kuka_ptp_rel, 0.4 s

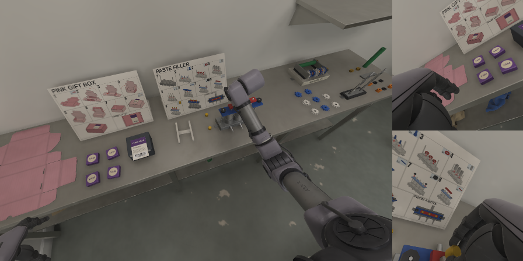R joints 27 29 96 7 -92 33, 561 -498 211, -1 -1 -100, 80 -60 0, 12, tips 15 32 124, 22 59 125, 5 58 125, -12 42 56, -28 39 51. L joints 2 39 134 31 -92 26, 443 359 216, 0 0 -100, -100 0 0, 96, tips 15 12 123, 26 -105 124, 5 -106 125, -16 -106 122, -40 -102 103. Torso joints 526. Base. Head -34 58. Camera 217 -38 775, 44 -30 -85, -56 -83 0

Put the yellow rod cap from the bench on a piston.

R: PTP_REL {A1 -0.37, A2 -0.06, A3 -0.08, A4 -0.07, A5 0.40, A6 0.12}
R: GRIP(0.0)
L: PTP_REL {A1 -0.11, A2 0.21, A3 0.04, A4 0.10, A5 0.12, A6 0.14}
